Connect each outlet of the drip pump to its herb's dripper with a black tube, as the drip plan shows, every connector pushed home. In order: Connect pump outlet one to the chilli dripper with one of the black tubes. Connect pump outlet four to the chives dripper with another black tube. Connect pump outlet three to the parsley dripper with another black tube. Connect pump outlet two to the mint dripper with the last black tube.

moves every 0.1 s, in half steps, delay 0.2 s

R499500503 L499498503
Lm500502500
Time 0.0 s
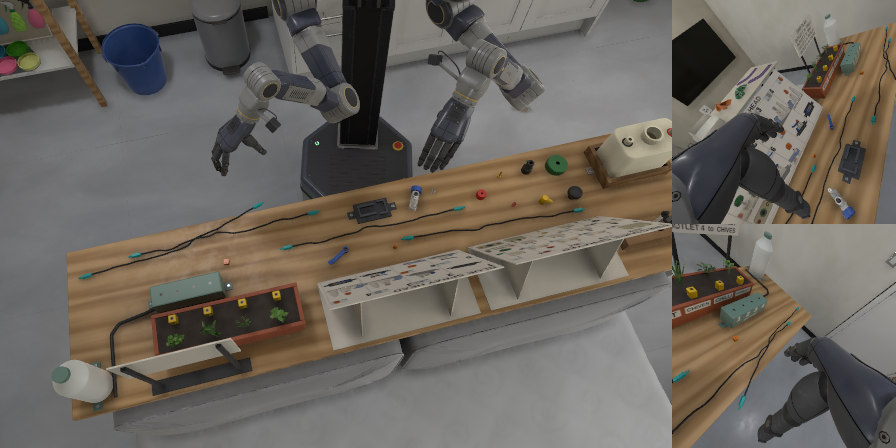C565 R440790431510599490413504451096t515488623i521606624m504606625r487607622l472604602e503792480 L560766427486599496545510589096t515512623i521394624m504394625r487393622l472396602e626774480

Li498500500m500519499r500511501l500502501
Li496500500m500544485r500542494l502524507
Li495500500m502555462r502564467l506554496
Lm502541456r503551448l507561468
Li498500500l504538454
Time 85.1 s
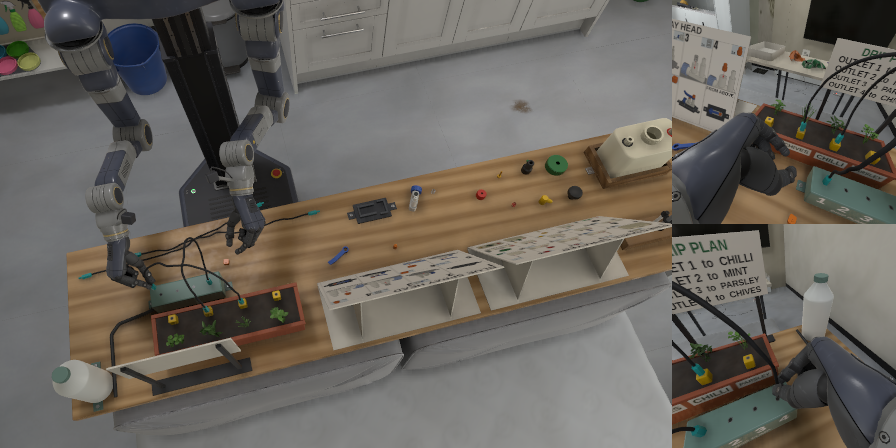C565 R381815355556578473457500410000t516539625i517554626m506545563r490543556l478542551e356810464 L434808378454571446425503566007t515469624i516438625m507456574r490460566l479461559e454810492

R504506503 L480504504501506502500
R501502502
hold
L501498502
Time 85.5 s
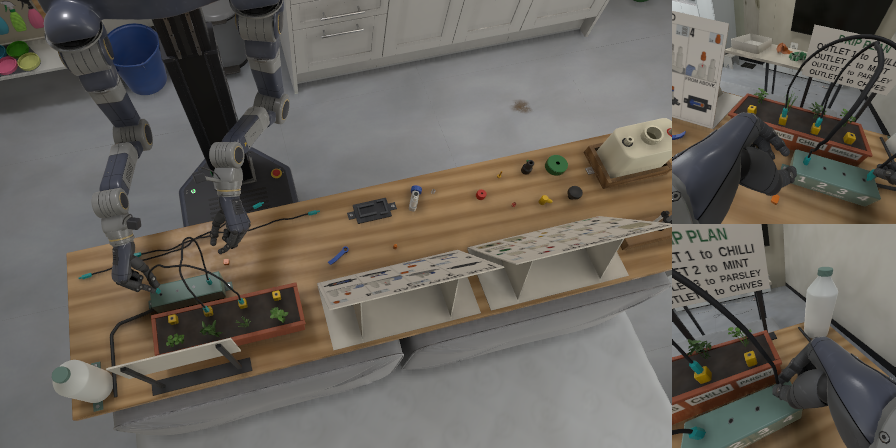C565 R383819354556578472456500410000t515539625i516554626m506545563r490543556l478542551e356810465 L424810379450571450430500572007t515469624i516438625m507456574r490460566l479461559e454810491

R499498503
R498500505495500496500t501516494i503484494
R497506506488500491500t501517494i503483494
R496506505488500491500
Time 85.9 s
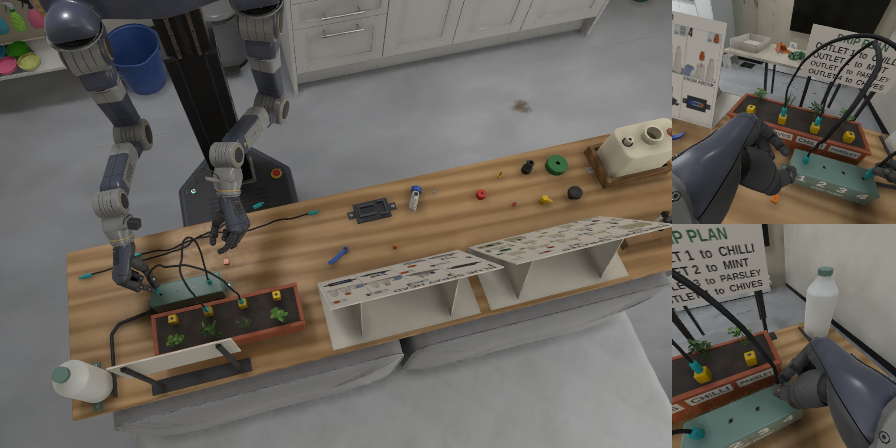C565 R383819354556578472456500410000t515539625i516554626m506545563r490543556l478542551e356810465 L424810379449571451430500572007t515469624i516438625m507456574r490460566l479461559e454810491

R497506504494500494500
R498506501
R500506500
R500506500
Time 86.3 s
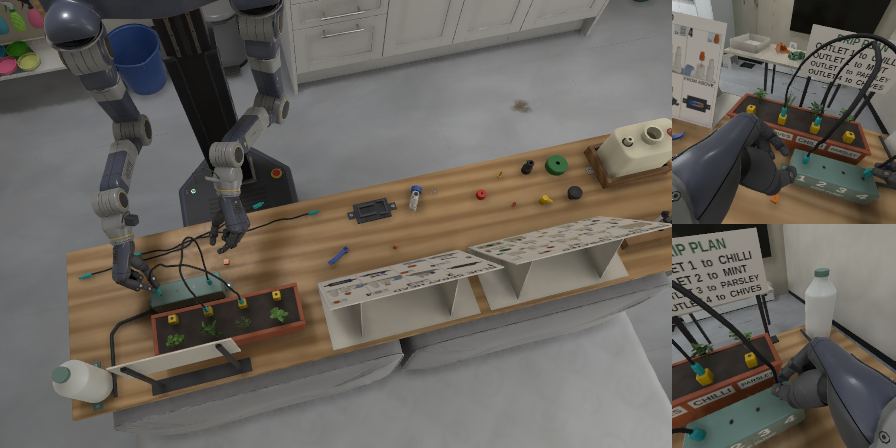C565 R382820355561572467456496410000t517539625i520554627m506545563r490543556l478542551e354810469 L424810379449571451430500572007t515469624i516438625m507456574r490460566l479461559e454810491

R501508502
R499510503
R500516504
R500518504t499520493i500480492
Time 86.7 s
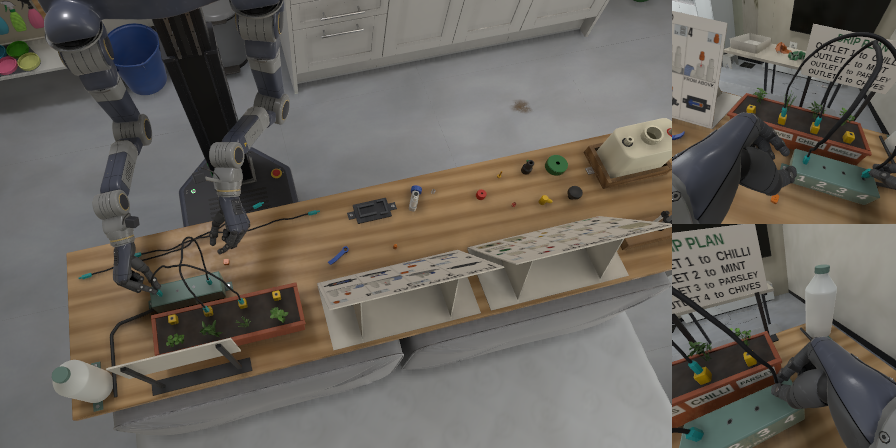C565 R382822354561572467456496410000t518539625i520554627m506545563r490543556l478542551e354810470 L424810379449571451430500572007t515469624i516438625m507456574r490460566l479461559e454810491

Rt499521492i500479491
Rt499515495i500484494m500500501r500500501l501500501
Rt499511497i500488496m500499503r500499503l501499502
Rm500499505r500498504l501499503
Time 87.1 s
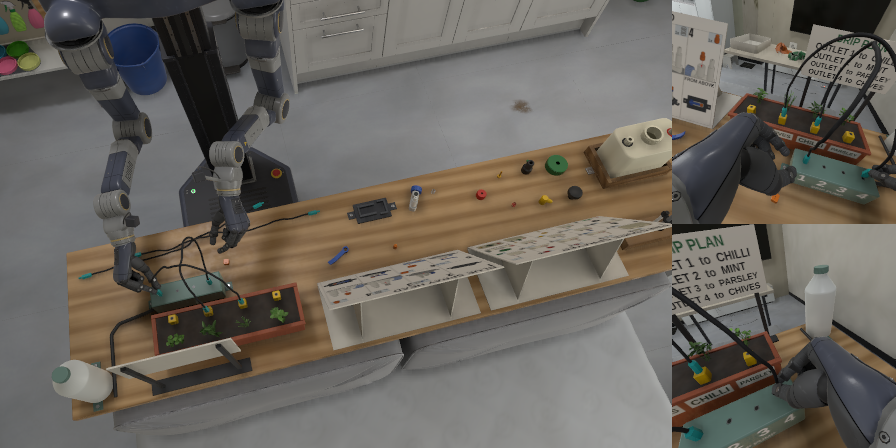C565 R382822355561571466456495410000t516540625i518555627m506545563r490543556l478542551e354810470 L424810380449571451430500572007t515469624i516438625m507456574r490460566l479461559e454810491

R499514503m500499505r500498504l501499503
R499510503l500499503
R501502502m500500502r500500502
R501494502
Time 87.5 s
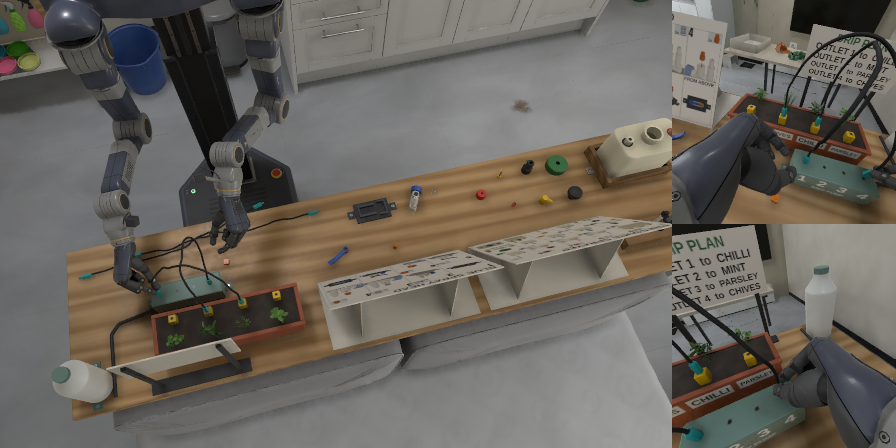C565 R382822354561571466456495410000t515540625i516555627m506544567r490541560l479541554e354810470 L424810379449571451430500572007t515469624i516438625m507456574r490460566l479461559e454810491

R501488502t501511496m500500501
R501484502t501512496i502485495l501500500 L499498503
Rt501513495i503484495m500500499r500500499
R500494504t501514495i503483494m500500498r500500498l501501498
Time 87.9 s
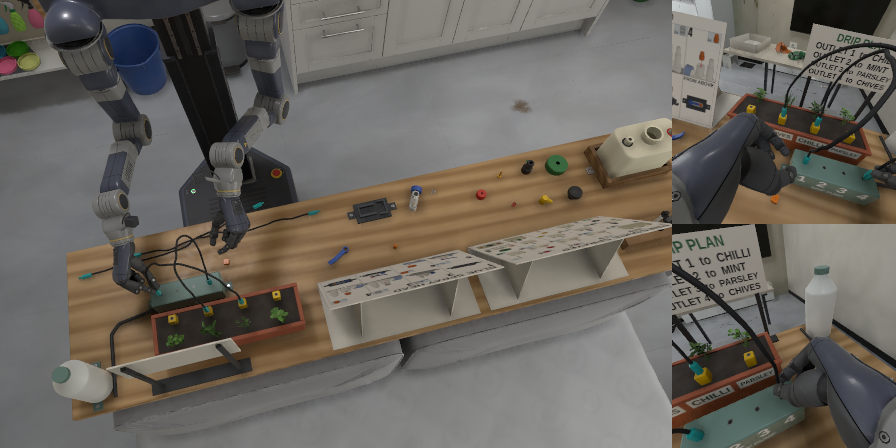C565 R382821354561572468456497410000t515540625i516555627m506544569r490541562l478540556e354810469 L424810379449571451430500572007t515469624i516438625m507456574r490460566l479461559e454810491

Rt501516495i503482494m500500497r500500497
Rt501517494m500500497l500501498
Ri503483494m500500497r500501497l500500498
Rm500500497l500500498
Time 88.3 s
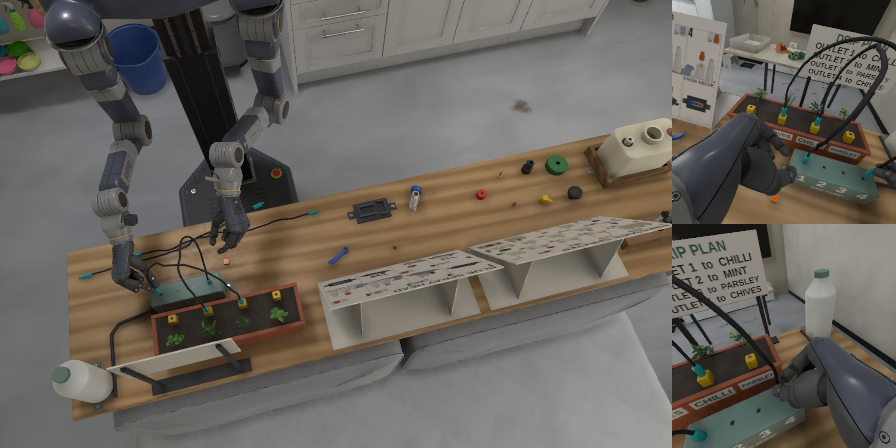C565 R382819355561572468456496410000t515539625i516554626m506544567r490541560l479541554e355810469 L424810379449571451430500572007t515469624i516438625m507456574r490460566l479461559e454810491

Rm500501498r500501498l500501498
Rm500501498r500501498
hold
hold
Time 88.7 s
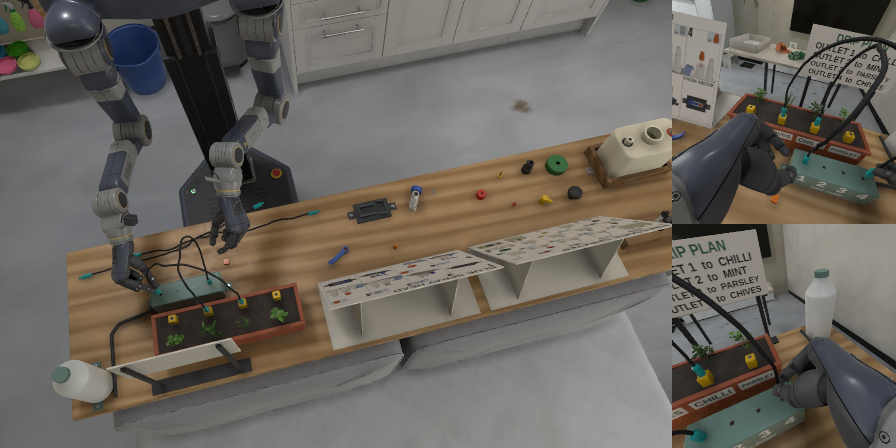C565 R382819355561572468456496410000t515540625i516555626m506545563r490542557l478542551e355810469 L424810379449571451430500572007t515469624i516438625m507456574r490460566l479461559e454810491

R504502503501500502500
R506504503500500504500
R504506503
R498508501
R496506497
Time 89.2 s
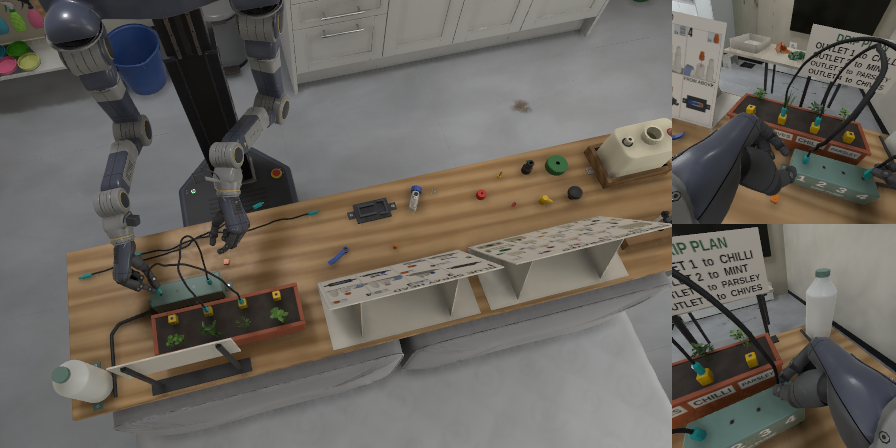C565 R383820355560574468456496410000t515540625i516555626m506545563r490543556l478542551e355810469 L424810379449571451430500572007t515469624i516438625m507456574r490460566l479461559e454810491

R495506496
R496506497
R499506503
R500514504t501517494i503481493
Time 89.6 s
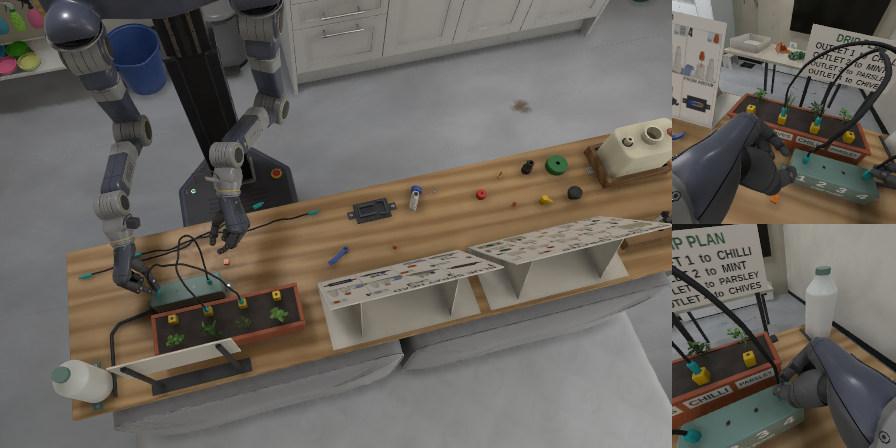C565 R382821354559574468456496410000t515540625i517555626m506545563r490543556l478542551e355810469 L424810379449571451430500572007t515469624i516438625m507456574r490460566l479461559e454810491

R501520506t502521492i504478491
R501520506t501518493i503481492
Rt500512496i501486495m500500502r500500501l501499501
Rt501510497i502487496m500499504r500499503l501499502
